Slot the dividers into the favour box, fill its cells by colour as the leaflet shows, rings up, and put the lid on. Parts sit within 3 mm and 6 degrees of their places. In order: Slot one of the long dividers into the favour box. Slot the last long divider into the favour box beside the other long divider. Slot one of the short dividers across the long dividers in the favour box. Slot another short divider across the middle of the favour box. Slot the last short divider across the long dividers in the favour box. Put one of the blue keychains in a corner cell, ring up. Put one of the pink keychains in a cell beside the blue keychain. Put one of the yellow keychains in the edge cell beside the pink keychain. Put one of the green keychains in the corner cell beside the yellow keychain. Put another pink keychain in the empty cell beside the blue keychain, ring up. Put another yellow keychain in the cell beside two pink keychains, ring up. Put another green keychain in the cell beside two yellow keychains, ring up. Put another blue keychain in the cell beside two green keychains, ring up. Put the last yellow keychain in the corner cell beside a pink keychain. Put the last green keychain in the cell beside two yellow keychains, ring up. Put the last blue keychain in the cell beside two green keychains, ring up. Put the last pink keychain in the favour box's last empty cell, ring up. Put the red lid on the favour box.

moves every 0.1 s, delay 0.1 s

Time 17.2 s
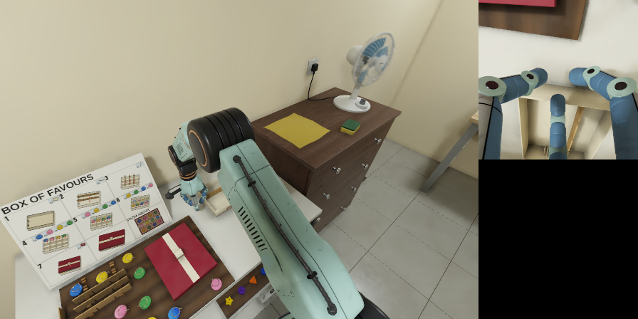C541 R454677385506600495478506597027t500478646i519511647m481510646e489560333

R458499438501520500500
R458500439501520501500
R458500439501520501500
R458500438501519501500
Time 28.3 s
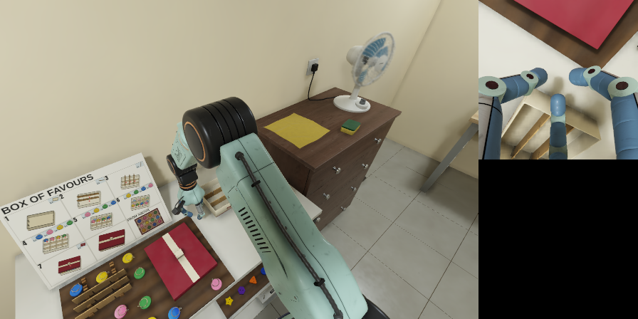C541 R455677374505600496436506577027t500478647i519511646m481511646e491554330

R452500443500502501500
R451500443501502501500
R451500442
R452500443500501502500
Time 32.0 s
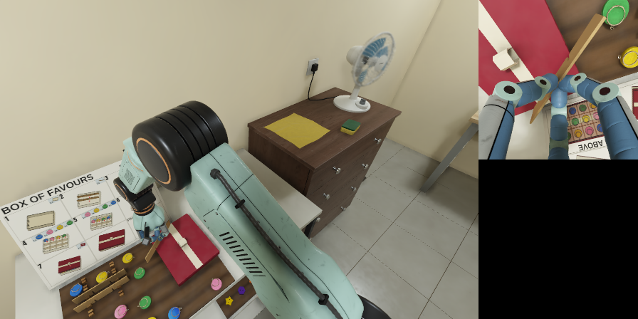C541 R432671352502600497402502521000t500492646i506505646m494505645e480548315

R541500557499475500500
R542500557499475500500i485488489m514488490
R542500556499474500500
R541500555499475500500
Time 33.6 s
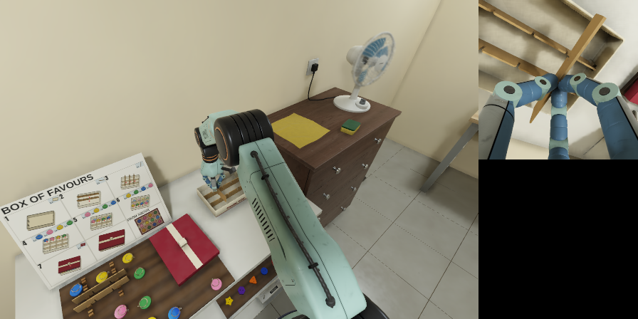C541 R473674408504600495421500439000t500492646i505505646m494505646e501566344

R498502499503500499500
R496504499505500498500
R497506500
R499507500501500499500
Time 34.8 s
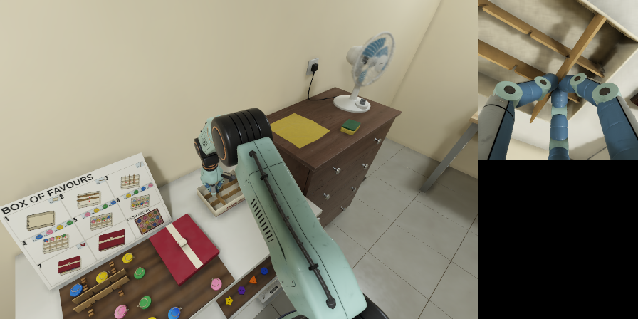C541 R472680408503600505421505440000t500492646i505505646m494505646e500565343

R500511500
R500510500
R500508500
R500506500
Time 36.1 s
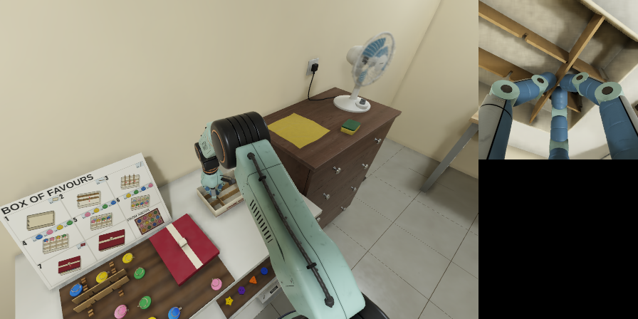C541 R472683408503600505421505440006t500488647i508506646m492506646e500567343

Rm497501501
hold
hold
R499493499500499500500t500494500i506503500m494503500
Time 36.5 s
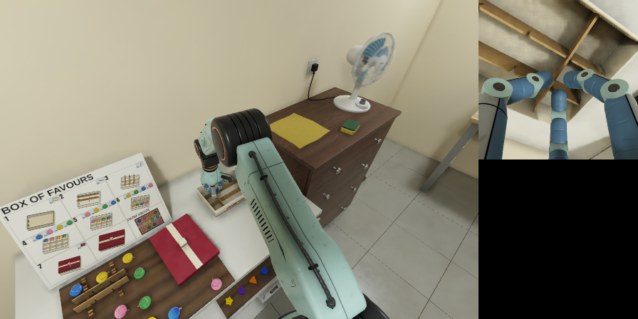C541 R472681408503600505421505440015t500484646i513508646m487508647e500565343

R496487496500497500500
R488490487500494500500
R479496477499489500500
R468499465499482500500
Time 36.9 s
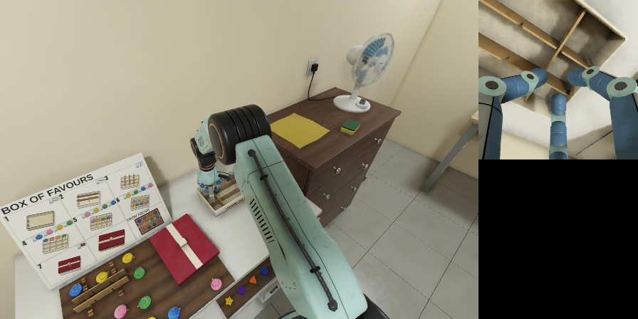C541 R469677404502600505425505434026t500479646i518510646m482511646e499562341

R458500454499477499500
R453500447499474499500
R450500444498473500500
R449499443498472500500
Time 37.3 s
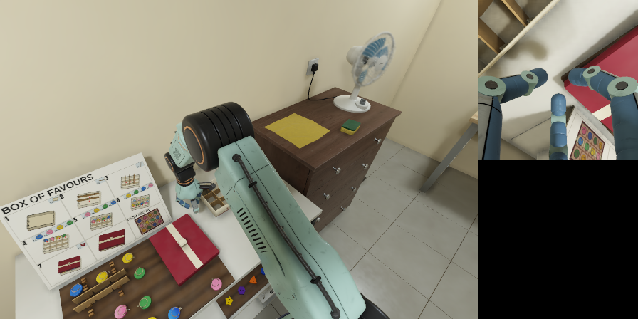C541 R451677384502600504452505412027t500478646i519511646m482511647e490557332

R449500443498472500500
R449500443498472500500
R449500444498472500500
R449500444498471500500
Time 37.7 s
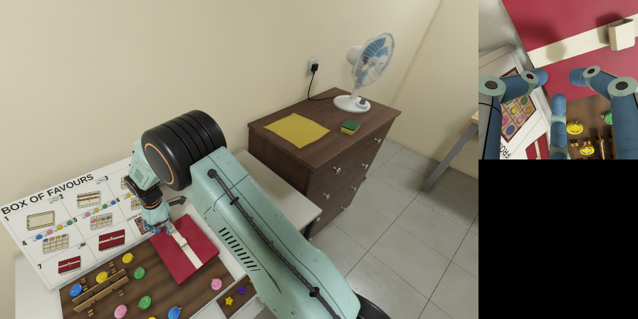C541 R428677359501600503493503400027t500478646i519511646m482511647e478555319

R449500444498472500500
R449500444498472500500
R451501445499473501500
R456500451499476501500
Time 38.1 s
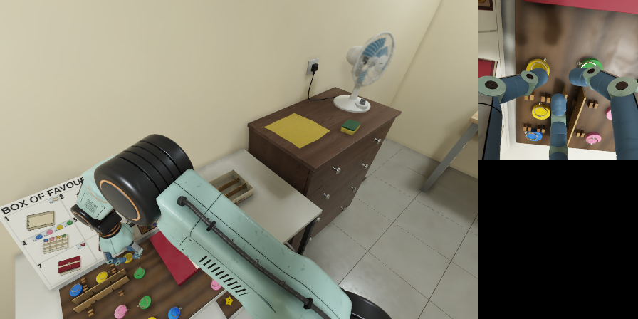C541 R406677334501600501535501406027t500478646i519511646m482511647e467558306

R464501460499480501500
R475504472499486501500
R485507484499492501500
R493505493
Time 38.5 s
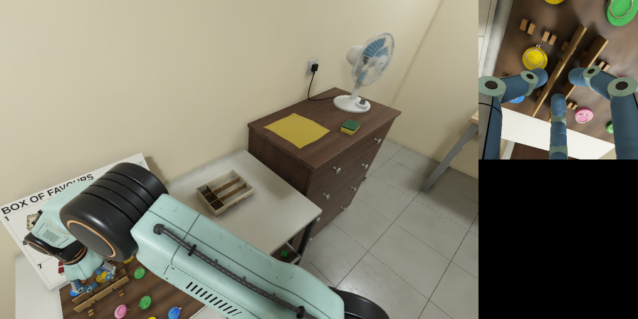C541 R392678318500600501559501419027t500478646i519511646m482511647e459563297

R498502498499499500500
hold
hold
R499506500t500504500i497498500m504497500
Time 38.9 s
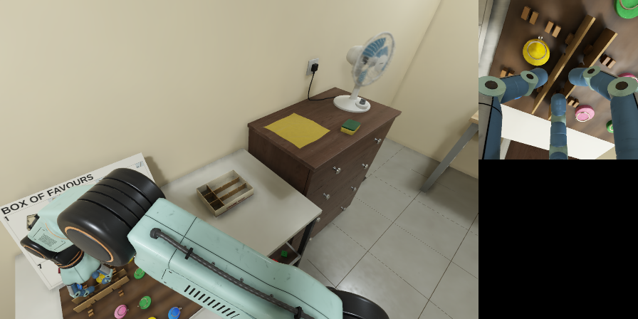C541 R391679317500600500560500420027t500478646i519511646m482511647e458565296

R499511500500499500500
R499513500i497498500
R499510500t500504500i496498500m504497500
Rt500504500m504498500
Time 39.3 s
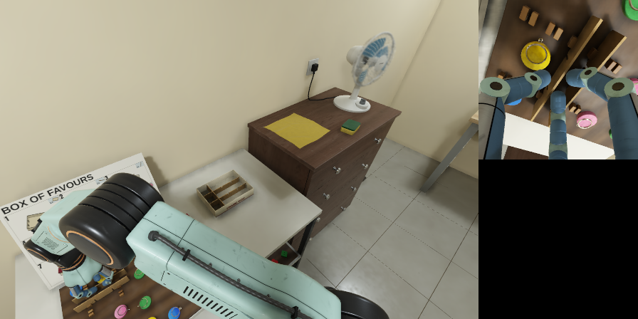C541 R391683317500600500561500421019t500482646i516509646m485508647e457568296

Rt500504500i496498500m504498500
Rt500504500i496498500m505498500
R501499500t500504500i496498500m505497500
R500492500t500504500i496498500m505497500
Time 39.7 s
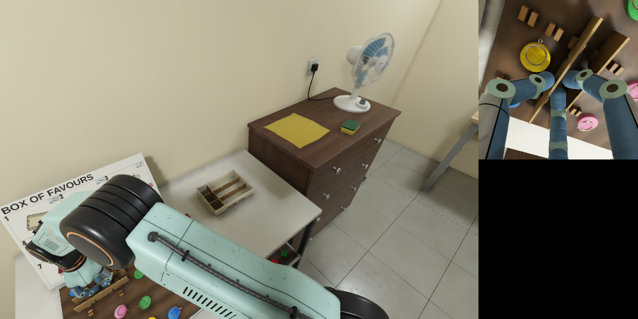C541 R391684317500600500561500421010t500487646i512507646m490506647e456569296

R501483501t500504500i496498500m505497499
R506474506t500499500i496497500m501499499
R512469514i496497500
R522476525i495497500
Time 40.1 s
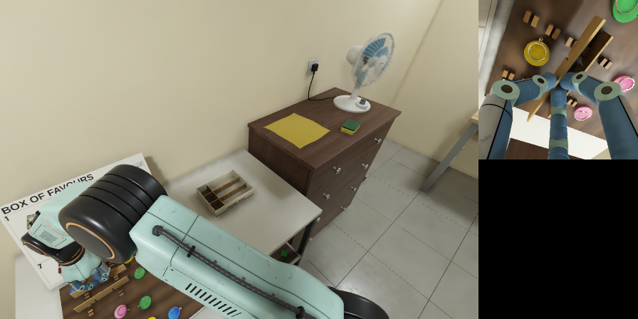C541 R392676319500600500561500421004t500488647i508505647m493505647e459564296

R533488535t500505498i496497497m505497497
R542497545t500511495i490494492m513493493
R547499551t500516492i484490487m519489488
R550500553500501500500t500515492i483490487m519489487
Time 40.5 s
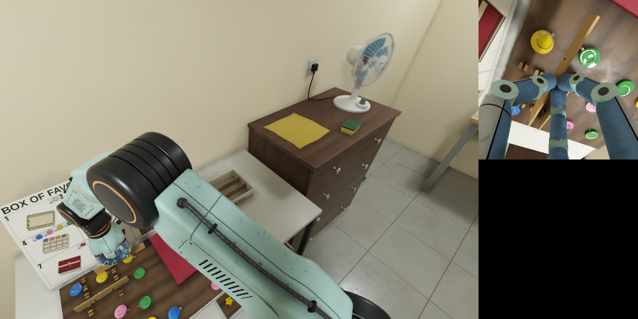C541 R408671335500600500561500421000t500489646i506504646m494504646e467555304

R551500554500503500500
R551500555500510499500
R550500553500518498500
R550500554500527498500
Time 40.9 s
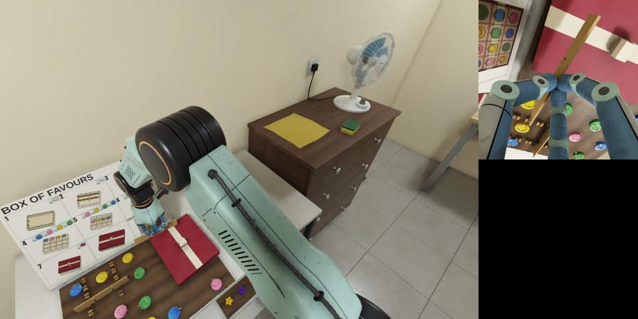C541 R430671359500600499552499415000t500490646i506503646m495504646e478551316

R550500554500534498500
R550500554500540498500
R550500554500543497500
R550500554500543497500
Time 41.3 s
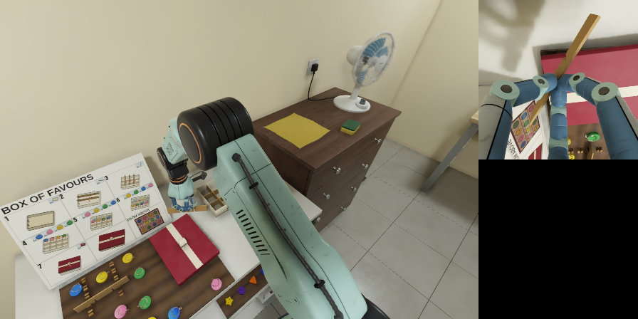C541 R452671383501600498501498400000t500490646i506503646m495504646e489553328

R550501553500542497500
R548501551500541497500
R543500547501538497500
R535500539501531497500
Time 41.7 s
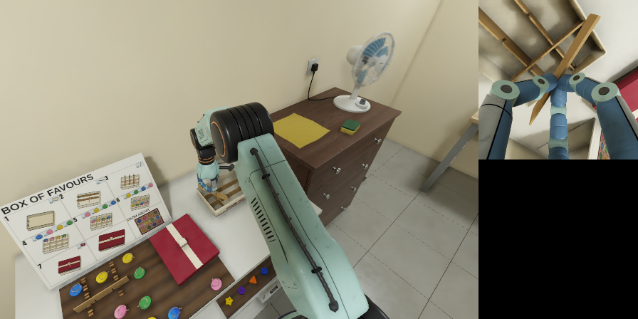C541 R473671405503600495442498419000t500490646i506503646m495504646e500561340

R526502528500522498500
R515506516500513498500
R506509507501505499500
R501507502
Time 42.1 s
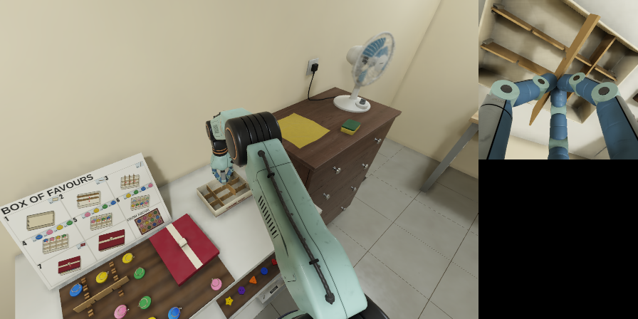C541 R482672416504600494421500439000t500490646i506503646m495504646e506569347

hold
hold
hold
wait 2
R499500499
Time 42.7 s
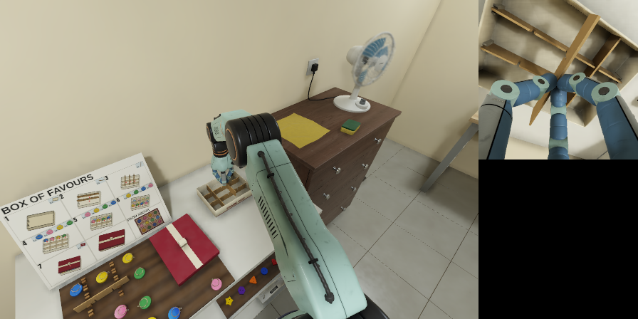C541 R483674416504600495421500439000t500490646i506503646m495504646e506570348

R499500499500501500500
hold
hold
R500501500499501498500
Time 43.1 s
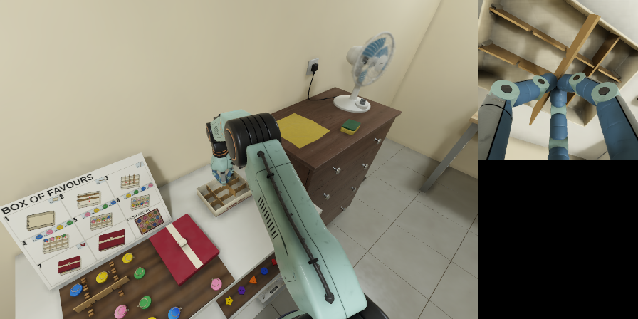C541 R482674416504600495420500440000t500490646i506503646m495504646e506570348

R499503499499502497500
R499506499499501498500
R500507500
R500506501
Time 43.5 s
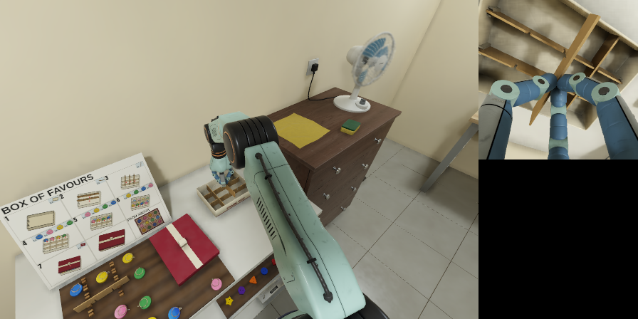C541 R482675415507600493419502441000t500490646i506503646m495504646e505572348

R499503501
R500503500502500501500
R501505499504500503500
R501507499504500503500
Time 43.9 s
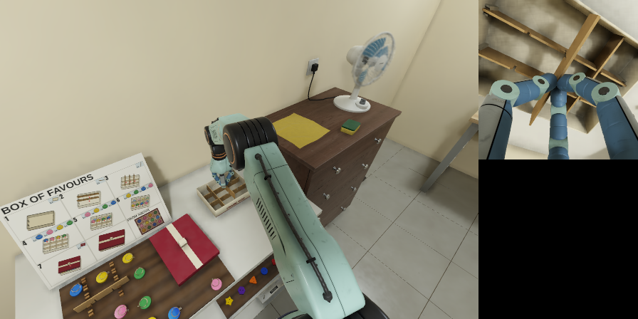C541 R482677416506600495419502441000t500490646i506503646m495504646e505573348

R501509499503500502500
R500510499
R500510499
R500511500
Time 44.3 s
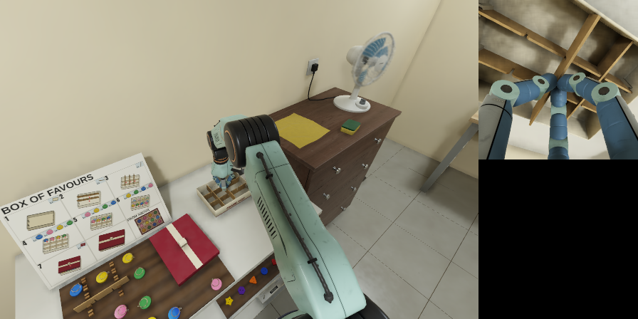C541 R482681415503600498419502441000t500490646i506503646m495504646e506571348

R500511500
R500508500
R500505500
hold
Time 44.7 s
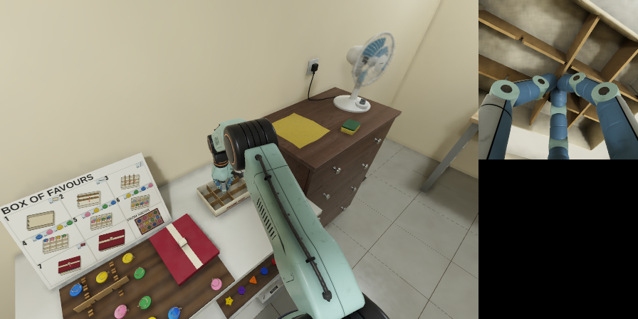C541 R482685415503600498419502441000t500490646i506503646m495504646e505574349

R500501500
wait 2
Rt500507496i491495494m509494494
R499500500t500501500i499500500m501500500
R499497499t500498500i502501500m498501500
R500495500t500496500i503502500m496502500
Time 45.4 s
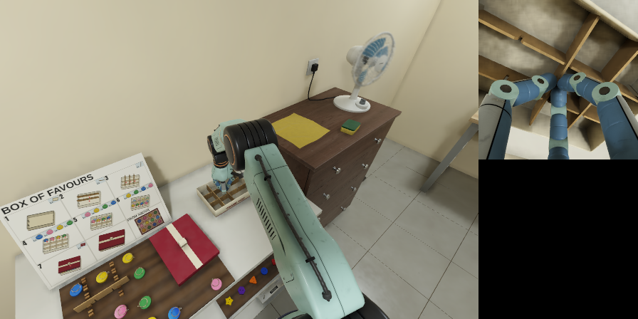C541 R482685415503600498419502441002t500489646i507504646m494504646e505574349

R500490500t500496499i504502499
R500486500
R500489500t500499500i504502500m496502500
hold
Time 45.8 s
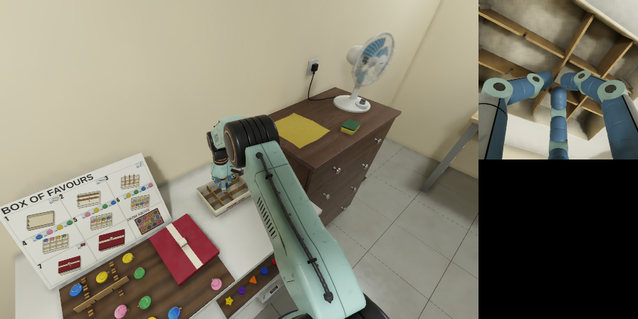C541 R482680415503600499419502441010t500485646i511506645m490506646e506571348

Rt500500501i502501501m497502501
Ri502501501m498501501
R500499500t500494501i506504501m493503501
R499494499500501500500t500494500m494503500
R496490496500502500500
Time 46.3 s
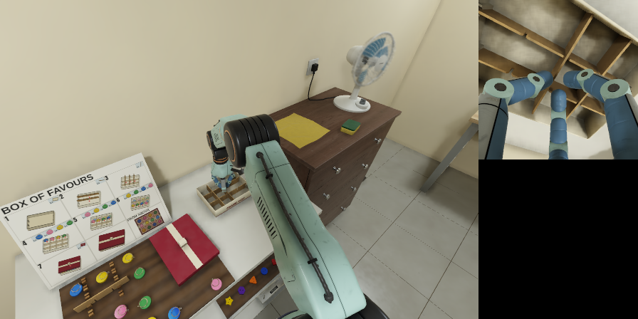C541 R482680415503600498419502441016t500484647i514508646m487508647e506571348

R489491488501505500500
R481496478501509500500t500499500i501500500
R470499465500515500500i501500500
R461500454500520500500
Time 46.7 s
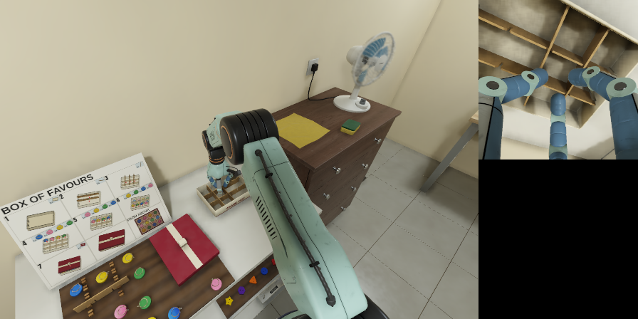C541 R477677410503600499415502447026t500479647i518511647m482510647e503566344

R455500448501523500500
R452500444501524500500
R452500443500524501500
R451500443500525501500
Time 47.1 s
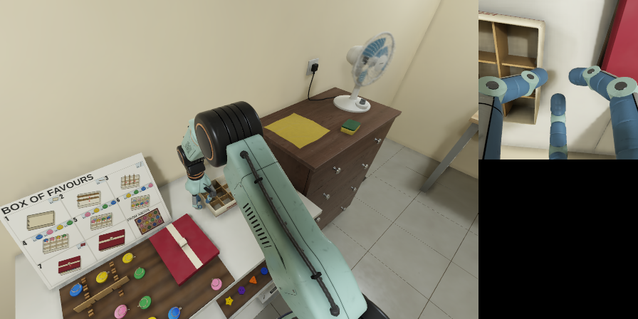C541 R459677388503600500403503478027t500479647i519511647m482510647e493557334

R451500444500525501500
R451499443500526501500
R451500443500526500500
R451500443500525500500
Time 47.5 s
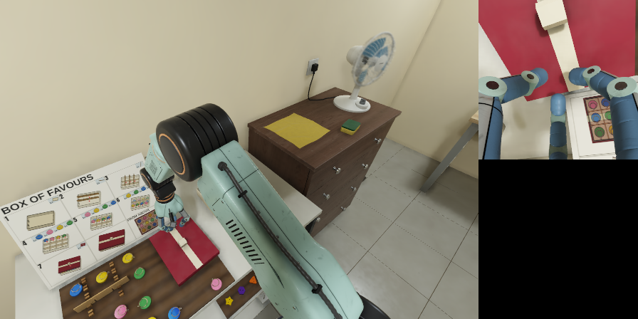C541 R438677363502600500401502516027t500479647i519511647m482510647e481553321

R452500444500524501500
R451500443500525501500
R451501443500525501500
R453501445500524501500
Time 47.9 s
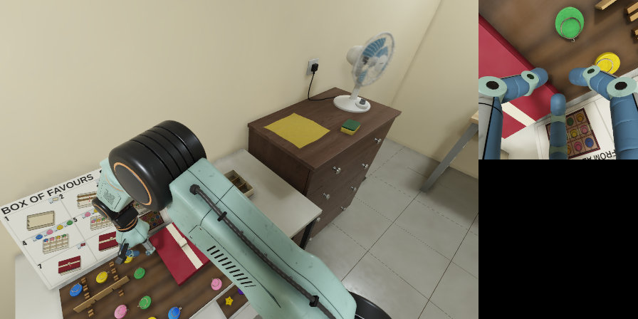C541 R416677338502600500414501551027t500479647i519511647m482510647e470554308

R459500452500522501500
R465500460500518501500
R476504473499512501500
R486507484499508501500
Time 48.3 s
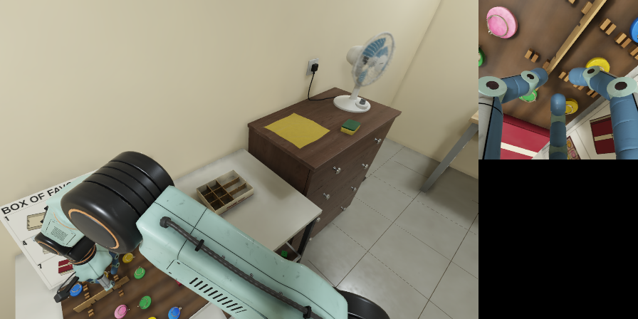C541 R398677317501600501434500575027t500479647i519511647m482510647e461559296

R494505493
R498501498
R500500500
hold
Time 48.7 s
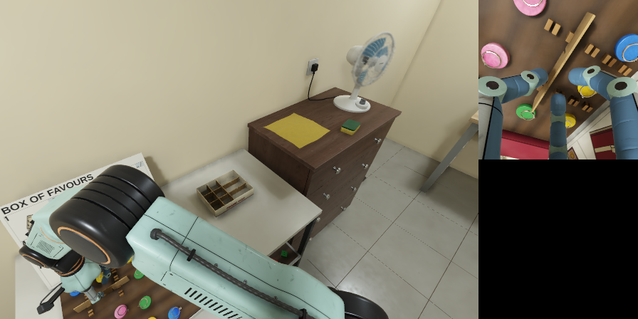C541 R394679312500600500440500580027t500479647i519511647m482510647e459562294

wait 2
R501506500t500505500i495497500m504498500
R501511500500499500500
R500512500t500505500m504498500
R500509500t500505500i495497500m504497500
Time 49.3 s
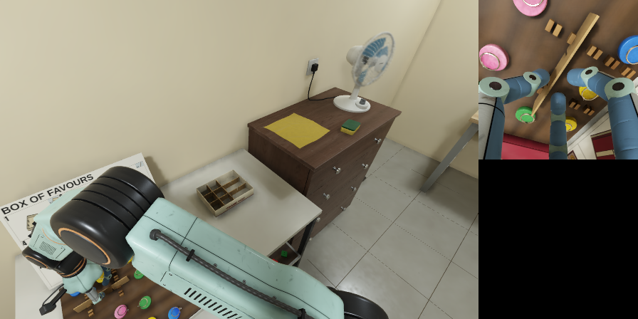C541 R394681312500600500439501580021t500482647i516509647m484509647e458563294

R500505500t500505500i495497500m504497500
Rt500505500i495497500m504497500
Rt500505500i495497500m505498500
R500499500t500505500i495497500m505498500
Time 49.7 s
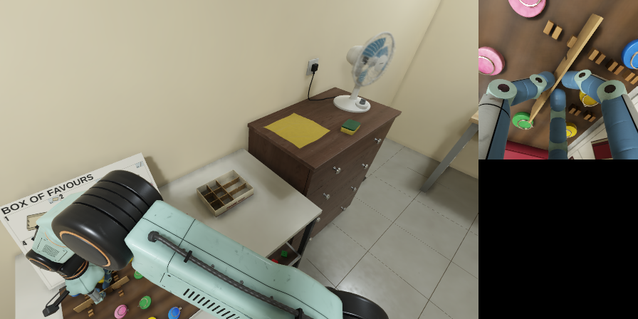C541 R394684312500600500439500579010t500488647i511506647m488506647e457565294

R500492500t500501500m505497500
R501484501t500500499i499499499m505497499
R506474505500498500500t500503499i496497498m502498499
R512469513500495500500t500510496i490494494m507495495
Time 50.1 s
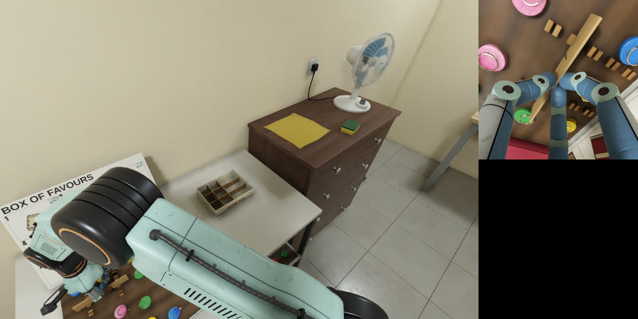C541 R395680313500600500439500579004t500489648i508505648m492505648e458562294

R521477524500490500500t500516492i484490489m513492490
R530489534499486499500t500518490i481488486m518489487
R539497544499482499500i482487486
R545499552499479499500t500516491i481488486m517489487
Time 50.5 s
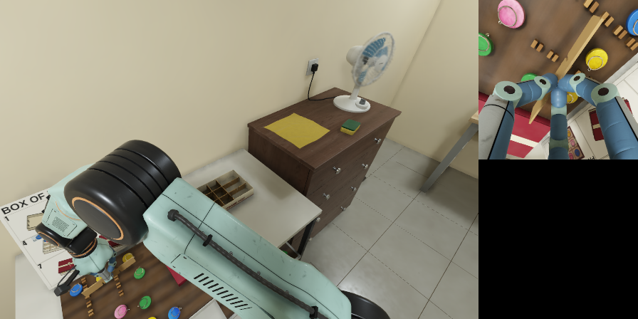C541 R403671322500600499429501570000t500491647i506505646m494505646e466553299

R548500555499478499500
R548500555499478499500
R547500554499478500500
R548500554499477500500
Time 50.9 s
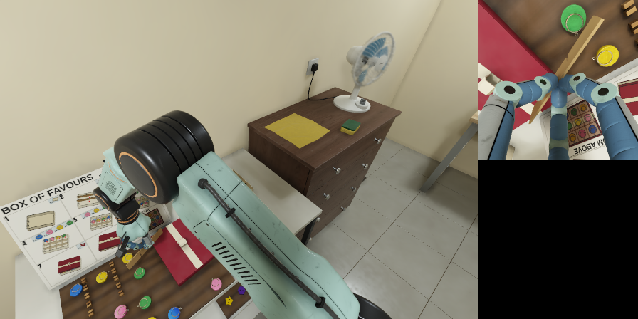C541 R423671345501600498410502544000t500491647i505504646m494504646e476550311

R549500555499477499500
R547500554499478499500
R548500555499478499500
R548500555500478500500
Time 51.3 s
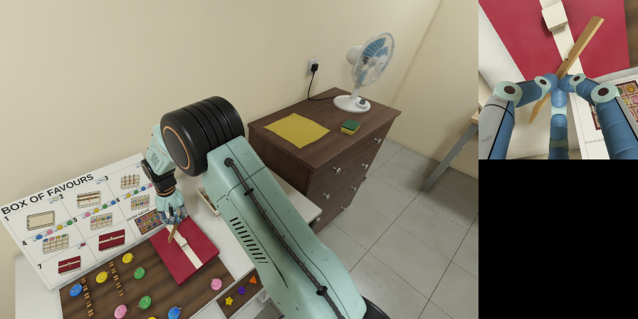C541 R444671369502600496401502512000t500491647i505504646m494504646e487550324

R549500555500477500500
R548500555499477500500
R547501554499478500500
R547501554499478500500
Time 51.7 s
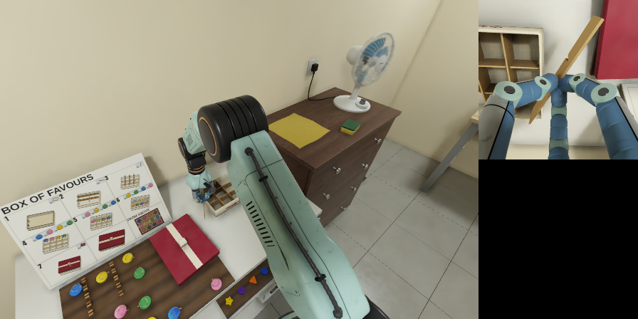C541 R468671396503600495403501474000t500491647i505504646m494504646e500558339

R546500552499479500500
R542500547500480500500
R533501538500484500500
R523502527500489500500
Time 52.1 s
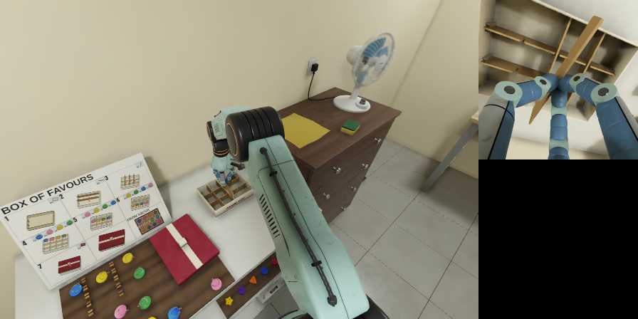C541 R485671415504600494414500449000t500491647i505504646m494504646e508567347

R513506516500494500500
R506509507500497500500
hold
R500502500501500500500
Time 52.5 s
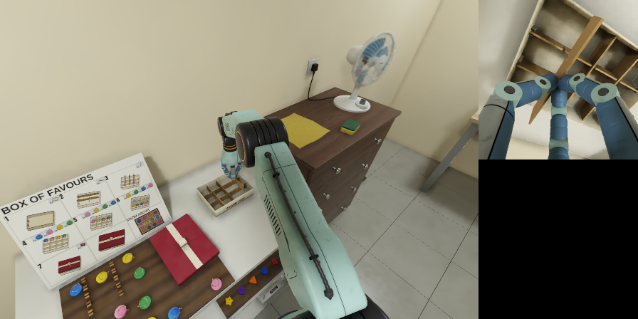C541 R492673423504600494421500439000t500491647i505504646m494504646e512575351

hold
hold
R500502500501500498500
R500504500502499497500
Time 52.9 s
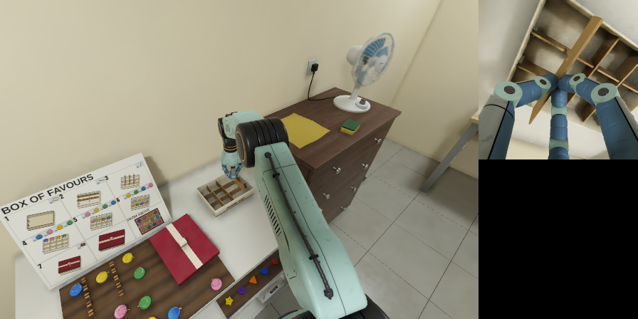C541 R492674423504600495421500439000t500491647i505504646m494504646e512575351

R499506499
R499506499501500499500
R500505501
R499503502
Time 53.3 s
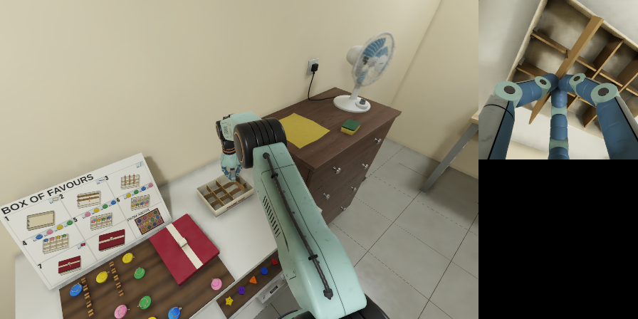C541 R492676423507600497421504439000t500491647i505504646m494504646e510575351

R500504501502500501500
R501505499504500503500
R501507498504500503500
R501509498503500502500
